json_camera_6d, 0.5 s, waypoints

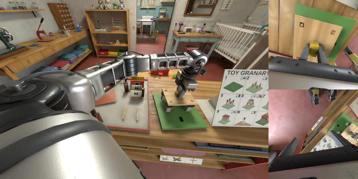R 362 75 60, 0 73 68, -73 -47 50, 110. L 258 26 515, 0 73 68, 3 68 -73, 26. Base. Head 43 43. Camera 481, 0 -73 -68
{"right": {"position": [0.362, 0.075, 0.060], "rotation": [-0.686, 0.496, -0.533, -0.728, -0.467, 0.502], "gripper": 0.110}, "left": {"position": [0.258, 0.026, 0.515], "rotation": [0.999, -0.020, 0.028, 0.034, 0.681, -0.731], "gripper": 0.026}, "base": [0.000, 0.000, 0.000], "head": [0.756, 0.750]}

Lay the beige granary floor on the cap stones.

{"right": {"position": [0.362, 0.075, 0.060], "rotation": [-0.686, 0.496, -0.533, -0.728, -0.467, 0.502], "gripper": 0.110}, "left": {"position": [0.258, 0.034, 0.522], "rotation": [0.999, -0.033, 0.029, 0.044, 0.681, -0.731], "gripper": 0.000}, "base": [0.000, 0.000, 0.000], "head": [0.755, 0.750]}
